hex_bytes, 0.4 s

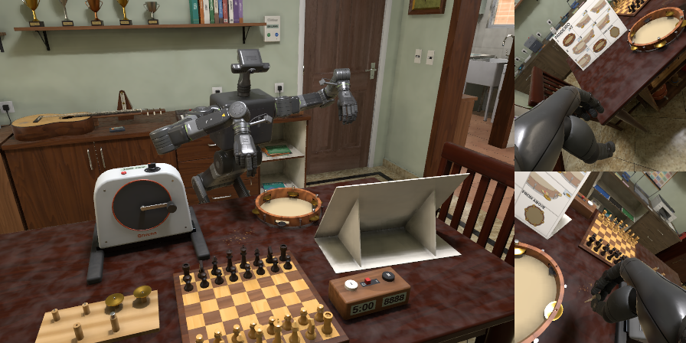R -34 497 1183, 0 100 0, 19 0 -98, 2, tips 15 37 124, 24 55 125, 6 54 125, -10 43 56, -22 42 51. L 405 440 1681, 0 100 0, -11 0 99, 52, tips 15 -14 124, 21 -80 126, 4 -80 125, -13 -81 122, -28 -83 109. Base. Camera 1450, -1 38 92, 100 2 0

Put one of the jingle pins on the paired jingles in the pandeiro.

925750A7A7F77F38A6FFF7F37D780C80A81680D80180F80180080080080080080080080080080080080075F800800800800800800800800800800800800800800800800800800
